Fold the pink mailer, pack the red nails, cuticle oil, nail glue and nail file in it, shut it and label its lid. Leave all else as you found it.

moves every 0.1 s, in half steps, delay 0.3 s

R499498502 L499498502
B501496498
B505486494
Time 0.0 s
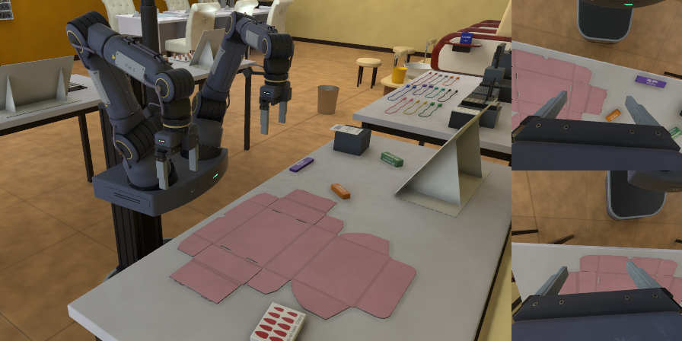C525 R456620488500600500547500589110e396542534 L516607549500600500547500588110e490546623

B510472488
B514459483
B516451479
R497500500 B518445477
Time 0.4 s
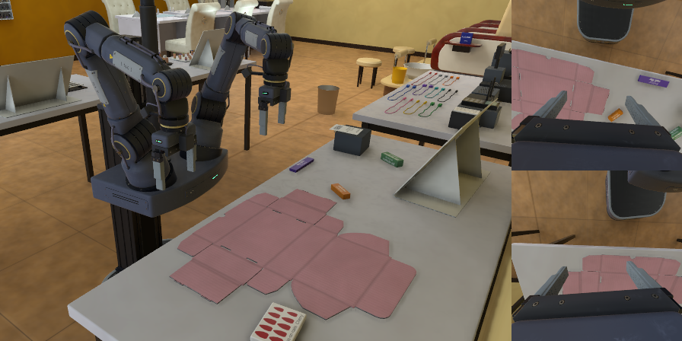C525 R454620484500600500548500588110e395542531 L515607545500600500548501588110e489546620

L498498503 B519442475
B518444476
B516451479
B513460483
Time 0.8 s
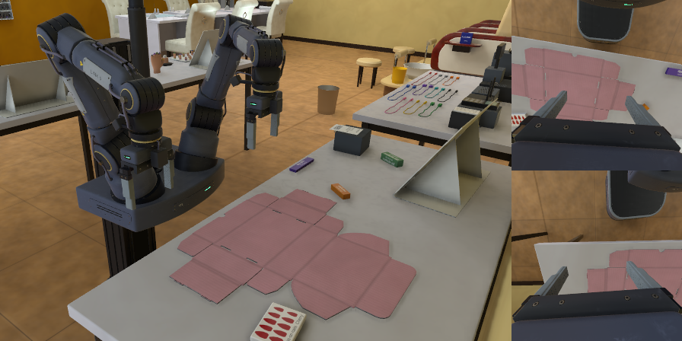C525 R442620460500600500553500585110e387542513 L507607516500600500553500585110e486546595

B509472488
B505485494
hold
hold
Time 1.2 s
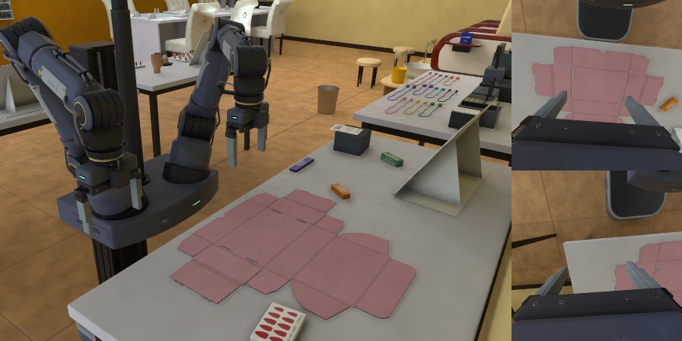C525 R430621438500600501558500581110e377542493 L497607491500600500558500581110e481546570

hold
hold
hold
hold
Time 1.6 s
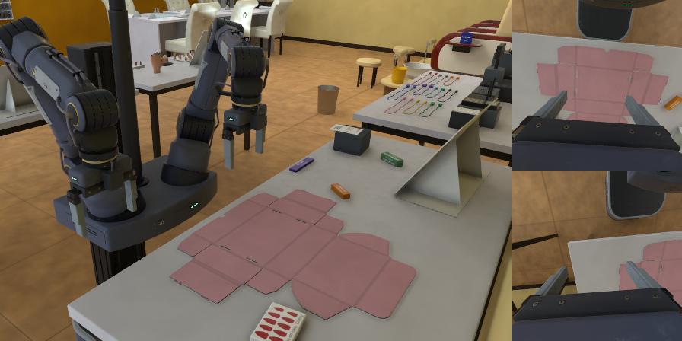C525 R429620436500600500558500581110e375542490 L497607489500600500559500581110e480546565

hold
E504500
E524501
E555502
E587503
E608504
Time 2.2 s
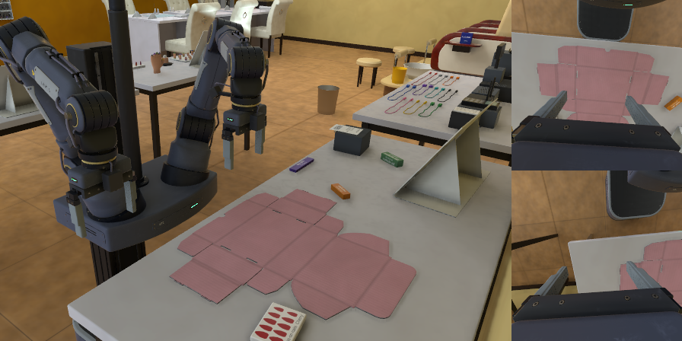C525 R428620436500600500558500581110e375542490 L496607488500600500559500581110e480546565

E612505
E596504
E563503
hold
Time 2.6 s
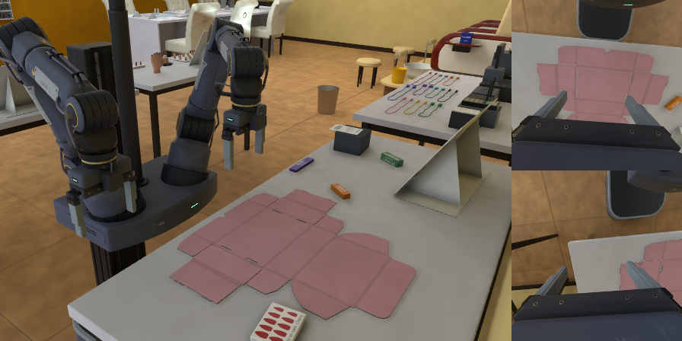C525 R428620436500600500558500581110e375542490 L496607488500600500559500581110e480546565

hold
hold
hold
hold
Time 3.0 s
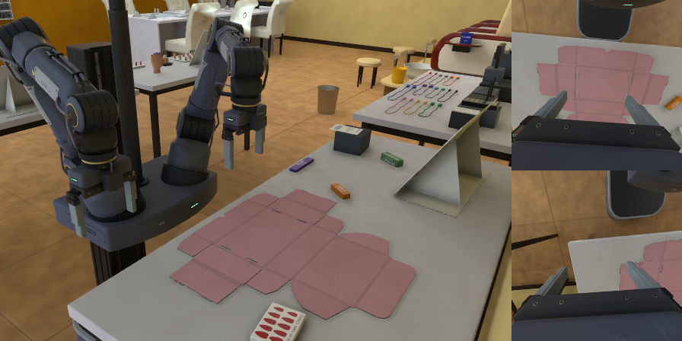C525 R428620436500600500558500581110e375542490 L496607488500600500559500581110e480546565

hold
R530512501500500500460 L529518514500500500460
R566524497502500499460 L560538526498500501460
R597536494502500499460 L588554536498500501460
R609542493 L599562542498500501500
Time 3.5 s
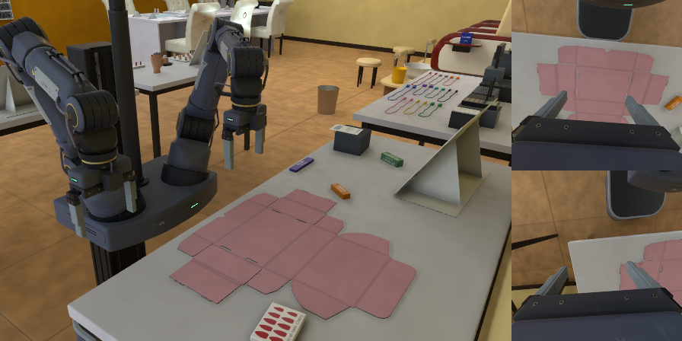C525 R429621436500600500559500581110e375542490 L497607488500600500559500581110e480546565

R618546494501500497460 L606566544498500501460
R620546493500500496460 L608566545496500501460
R622546492500502496460 L608568545496500501460
R618544494501502497460 L604566545498500501460
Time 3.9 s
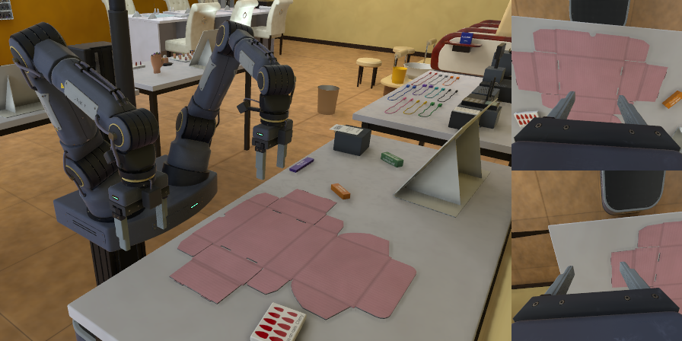C525 R450629434500600502559499581079e389543479 L516620496499600499559501581073e487547568

R618546494501500497460 L606566544498502501463
R617546492501500497460 L606566544
R617548492501500497460 L606568544498500501500
R607550494500500496470 L595568539
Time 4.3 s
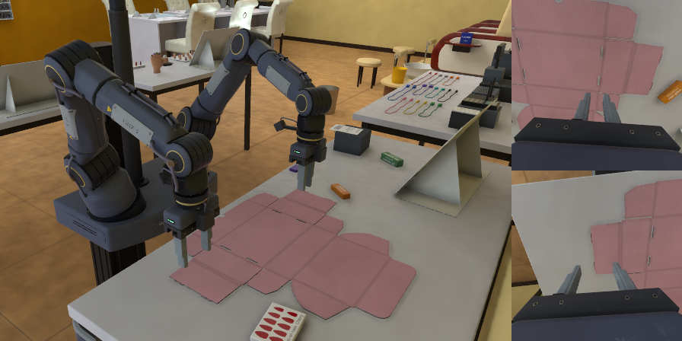C525 R476639432501600503559497581052e410550468 L539634505498600497559503581015e497553569

R575560498 L566572525497500499500
R535564501 L530572512
R511554500 L508560503
R502536499 L500540500
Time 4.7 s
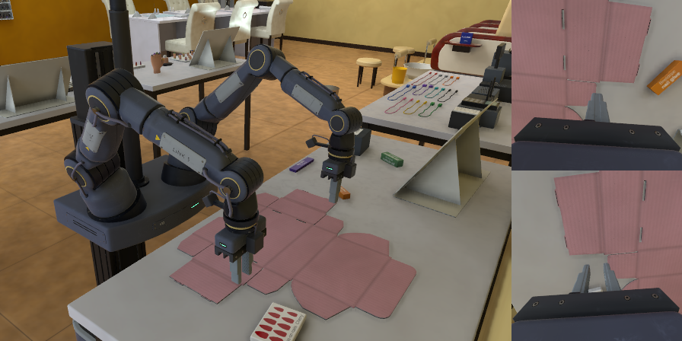C525 R497649431502600505559495580025e431562462 L559647512496600497559505580000e509563568

R498518501 L497520499
hold
hold
R501506508499500503500 L493506494503500501500
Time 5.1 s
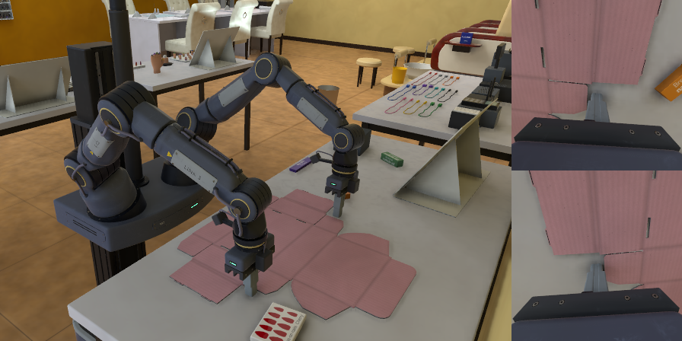C525 R502660431504600504559495581000e436568460 L563660514497600495559505580000e514568566

R506502515 L489502489504500499500
R509502518499500503500 L486502486
R509500516 L486500486
R504496511 L490496491
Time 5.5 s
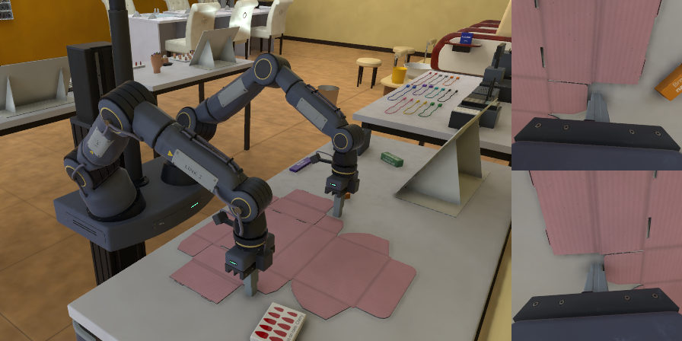C525 R502660431502600502559497580000e437568461 L563660513498600497559503580000e514568566

R503488507 L491490493
R503478507505500496500 L490480491495500504500
R504470511 L489470489
R509464516 L488462485
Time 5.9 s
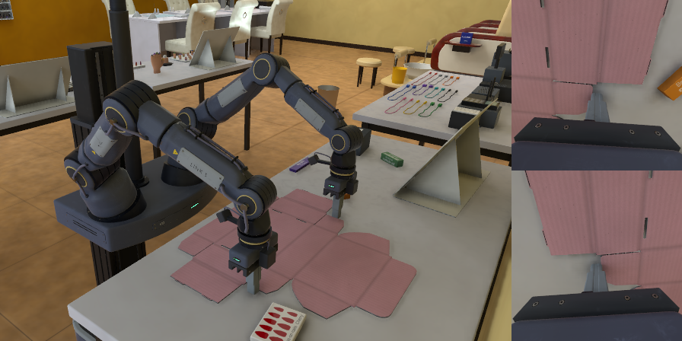C525 R503660432501600502559498580000e438568462 L562660512499600498559502580000e513568564

R513458521503500497500 L484458481497500503500
R517456528507498495500 L476456473493500505500
R522458534510498492500 L471456466490500506500
R528466543513500490500 L466464458487502510500
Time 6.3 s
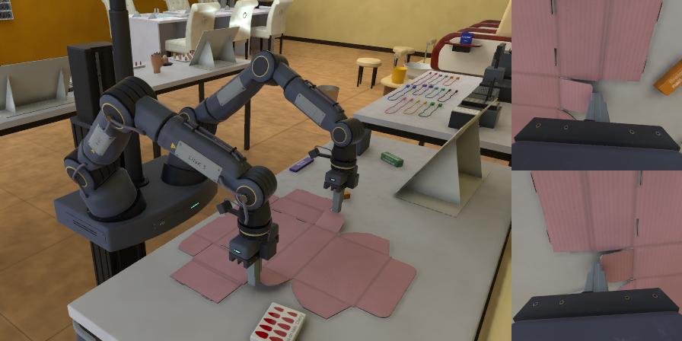C525 R504654433502600503560496580000e437566463 L562654511498600497559504581000e512566565

R533472549515500490500 L461474451484502513500
R537486554518498486500 L458488448482500514500
R540500557520498486500 L457500446480500514500
R535516555520500486500 L461504451480500514500
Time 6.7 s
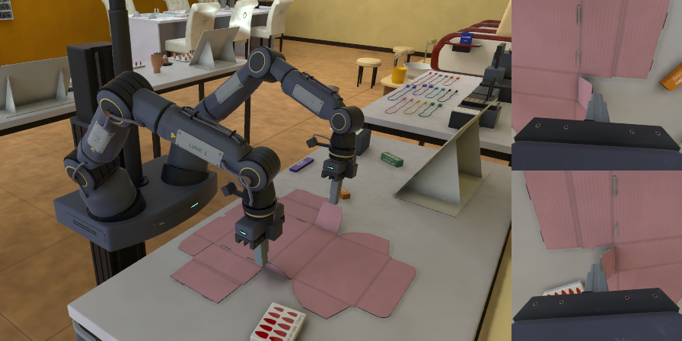C525 R508645439507599509559488580000e436564464 L557644505493599490559512580000e510564566

R533530549520500486500 L467516455480500514500
R527528541518500486500 L469526461482500514500
R523532536516500487500 L471534466483500511500
R518538529512500491500 L476538473488500509500
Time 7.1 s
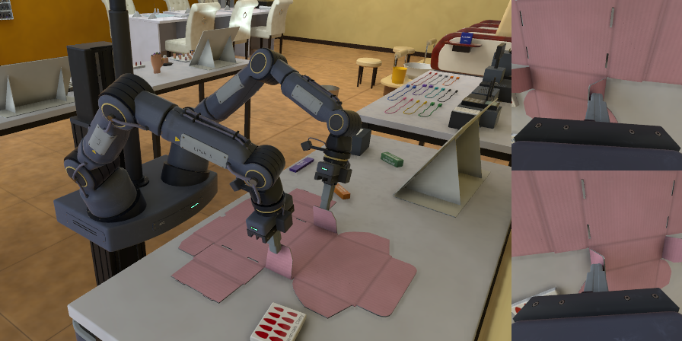C525 R516645450517596523557472577000e436565463 L549645494483596477557528577000e511565566

R513536523508500493500 L484538481491500506500
R509532516505500496500 L489532487
R504522509 L491522493498500501500
R502512506 L495510498
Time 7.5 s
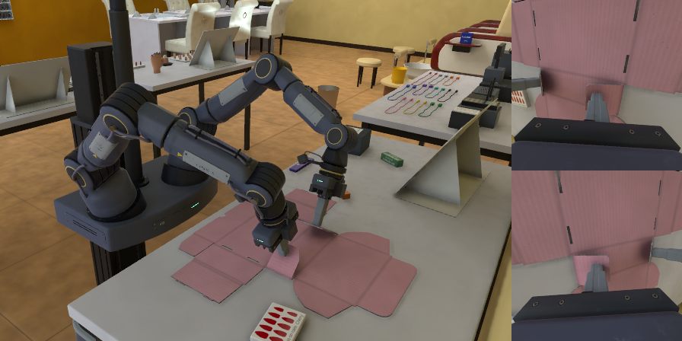C525 R522652457524591532554460574000e437569460 L544653487476591468554540574000e514569565

R498500501 L498498501
R490470491497500503500 L507472512504500499500
R480440476491500506500 L517442528507500495500
R465416456485500510500 L530416548513500489500
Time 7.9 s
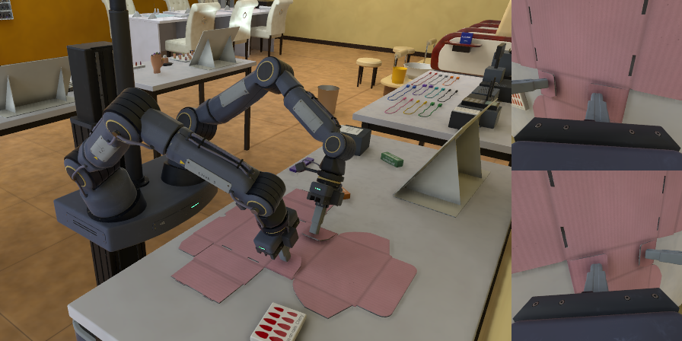C525 R523657459525591534554458573000e439571459 L543657486475591466554542573000e516571564

R446410446482500514500 L534410568520500486500
R418428462480500514500 L512426590522500485500
R393454485482500514500 L482454606518500486500
R376472507484500513500 L456472617517500489500
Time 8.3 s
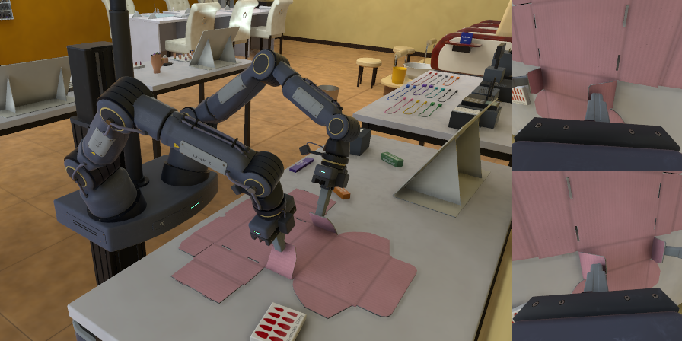C525 R517644452520594527556467576000e436566462 L547644493480594472556534576000e513566567

R373488521487500511500 L442488614513500490500
R371504528487500510500 L434504615513500490500
R377520532488500509500 L433520608514500492500
R389544536490500508500 L434544593512502493500
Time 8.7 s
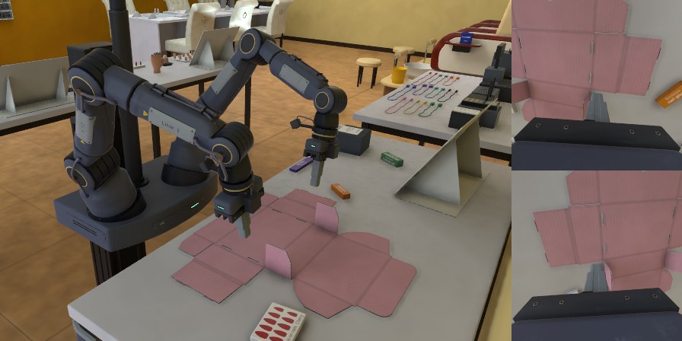C525 R494635450511598515559482579000e421553468 L543635515489598485558518579000e503554579

R405566538492498507500 L435566580509502494500
R433578533494498507500 L448578557506500498500
R456582524 L463582536504500499500
R478570515 L480570514
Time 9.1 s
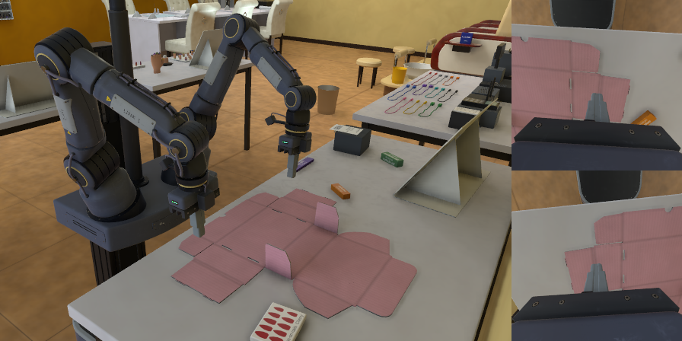C525 R470641457506600506559491580000e403545475 L529642537496600493559508580000e490545594

R492552507 L491552504502500499500
R499526503 L496526501
L498508501
R498498501
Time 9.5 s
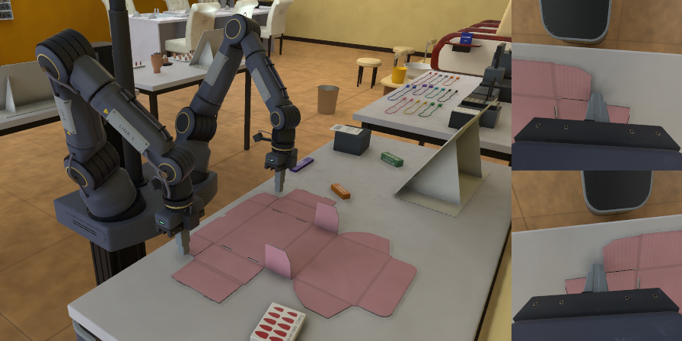C525 R462657461503600505559494581000e404545474 L522657543497600495559506580000e491545594

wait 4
R498498501
hold
hold
R505500507498500501500 L495500498502500499500
R511502511496500501500 L493502494504498499500
R511502511 L493502492
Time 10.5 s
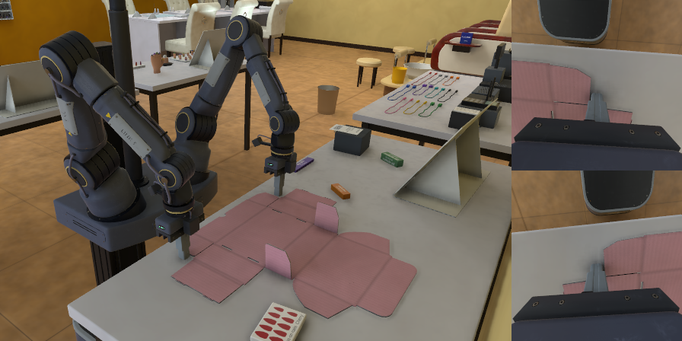C525 R462659461503600505559494581000e406546473 L522660543497600496559505580000e492546592

R507500508 L492502490
R503496507500500500500 L493496492
R503488507 L493490492
R504480509503498497500 L492480490494500502500
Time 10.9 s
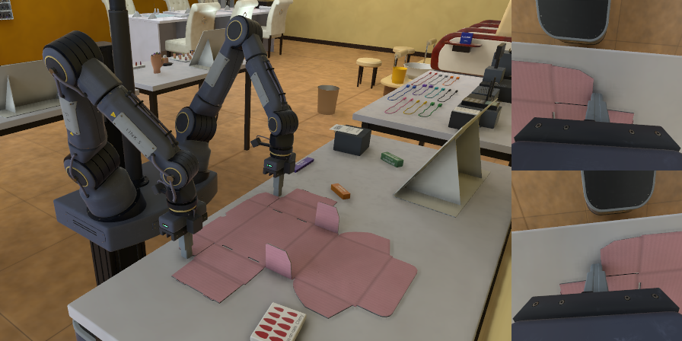C525 R463660462502600503559497581000e408546474 L522660542498600498559503581000e492546590

R506472510505498496500 L489472489
R509466516 L488466486494502502500
R513460521 L486460482
R518460529507500495500 L481458473493500505500
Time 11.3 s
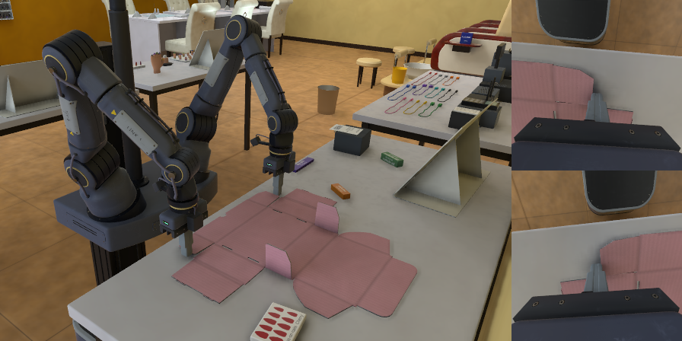C525 R463658462502600502559497581000e406546475 L521658542498600498558503581000e491545591

R525460535510500492500 L476458467490500506500
R530468542513500490500 L470466458487500510500
R534476547516500487500 L466476453483500511500
R539488554518500486500 L461488446479500513500
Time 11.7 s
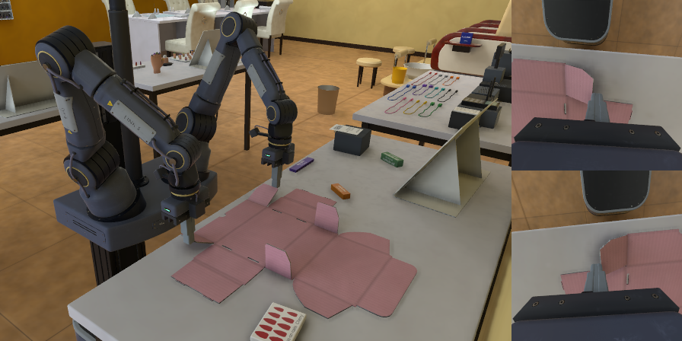C525 R465649465503600504559495581000e402544477 L520650540497600496559505581000e488544594

R537500556520500486500 L461498446480500514500
R534510553520500486500 L464504452480500514500
R530520548520500486500 L467514455479500513500
R528528543518500486500 L469528461481500512500
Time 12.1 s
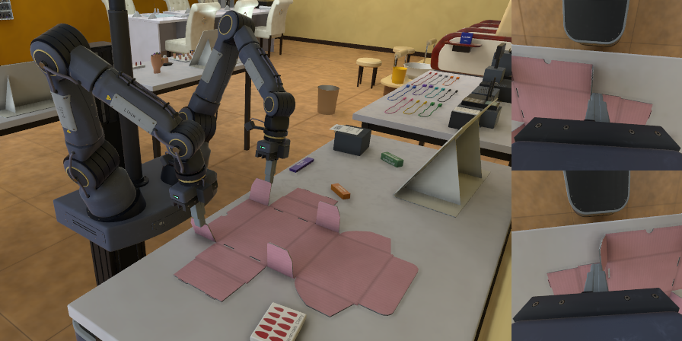C525 R472643473511598514558483579000e401544478 L513644530490598486558518580000e487543596

R525534535516500487500 L474534467483500511500
R517536528513500490500 L479536474487500510500
R513536521508500493500 L484536481490500506500
R509532516505500496500 L489532487
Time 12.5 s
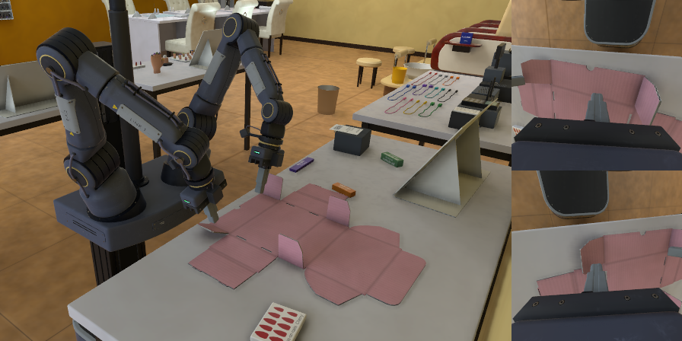C525 R479647484520594528556466576000e405545475 L506648521480594473555534576000e491545593

R504522511 L491522493
R502512506 L494512496
R498498501 L498498501
R492474490496500501500 L507472512504500499500
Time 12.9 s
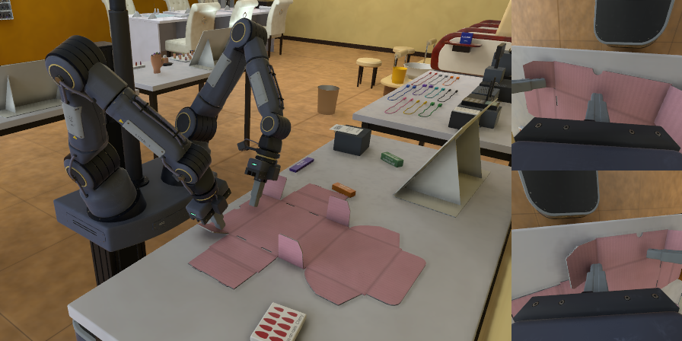C525 R482655488525591534554458573000e410548470 L503655516475591466553542573000e496548589

R482446477493500503500 L516446524507500495500
R470426462487500510500 L527426541512500491500
R461420451484500513500 L536420552517500489500
R466430451483500511500 L535430551517500489500
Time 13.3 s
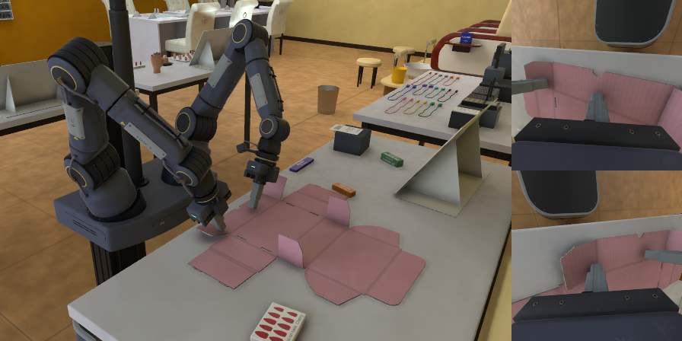C525 R482655488524591534554458573000e410548471 L503655516476591467554541574000e496548589

R472448462487496510540 L529446536513504490540
R482470481489478504540 L528466500510522492540
R490488497489458500540 L529480465506542493540
R494496507486440497540 L536486440505562491540
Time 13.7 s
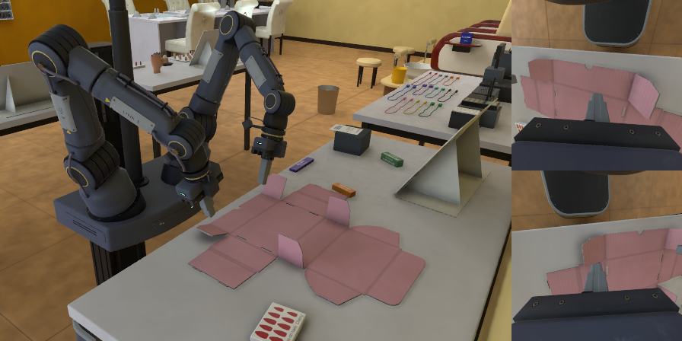C525 R476641480519595525556469577000e398543478 L509641524482595474556532577000e486543598

R494494511483428496540 L542482427504576490540
R492494512483422496540 L541484419504580488540
R492494512483422494540 L539490414502580488540
R491494510483422494540 L530502402499580486540
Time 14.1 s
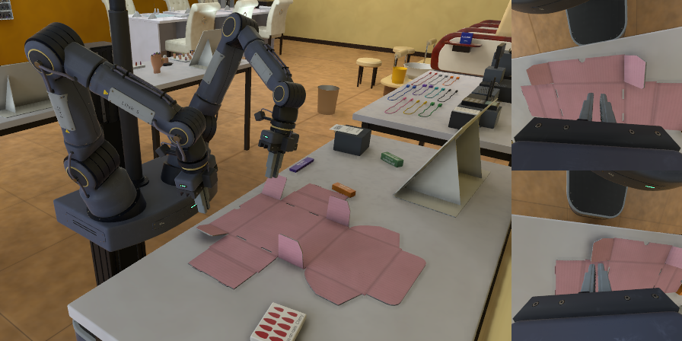C525 R473635477511598519533478592012e397543478 L516634520483597486577522559019e491545591

R494494511483420494537 L520516389493582483540
R496494510483422496500 L507528383487578484533
R496498510483424496500 L499540380484574483500
R495518509484432498500 L496554394483562485500
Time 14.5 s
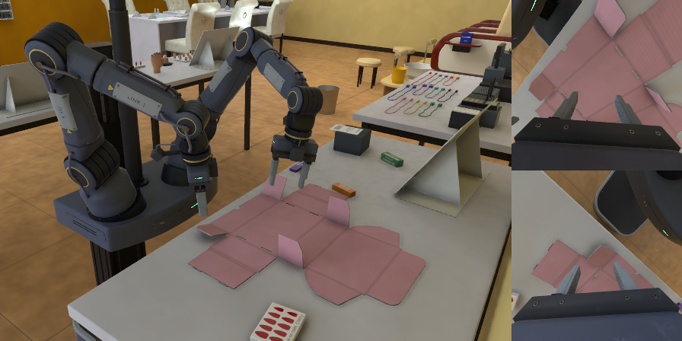C525 R471634479507599512483489598062e397543479 L524632504485599496598515512069e501554572

R498540505488446496500 L496566415487548488500
R500556504493470499500 L498572451491530493500
R501556502497490499500 L497564482
R501536502 L499538498
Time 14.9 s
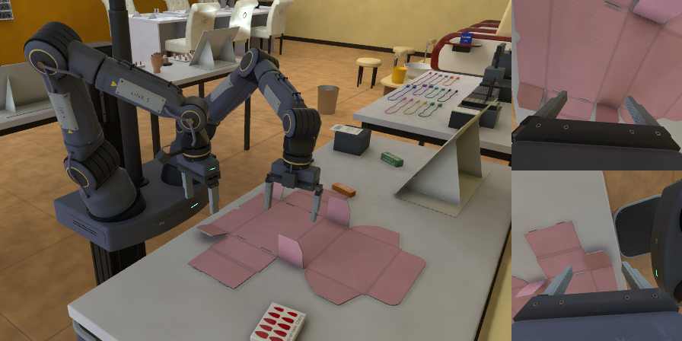C525 R471635481505600502428503569092e397543479 L525641477495600493588501453110e505566554

R498512501 L501512502
L499500503499500498500
hold
R500498500502500499460 L502498506
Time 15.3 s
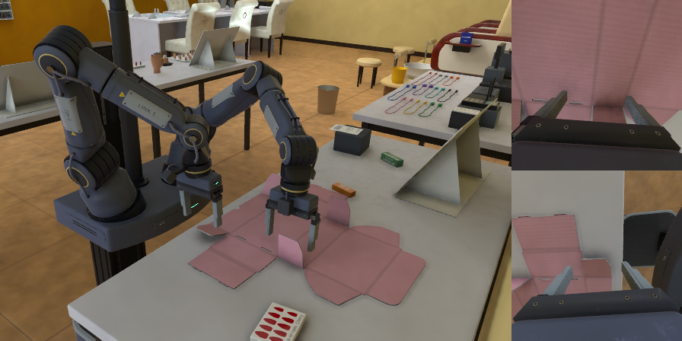C525 R471646481506600500419505558092e402544477 L525653470497599489581496441110e506572548

R497502493507502497460 L522500528500502500500
R493504483513502495460 L541504548500504500500
R493506477517502493500 L541516548498504501500
R492508475518502491500 L530530538
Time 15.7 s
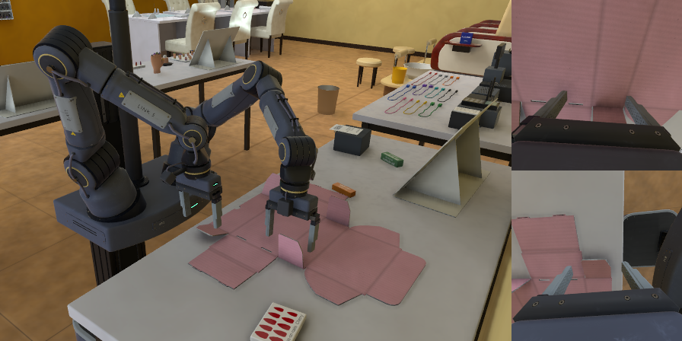C525 R471646481507600500419505559092e402544476 L525654470497599489581496441110e506572549

R493510477518502491460 L517534521500502500500
R494512481518502491460 L504528509
R497518488518502491460 L501524504
R503522497517502489460 L501524504
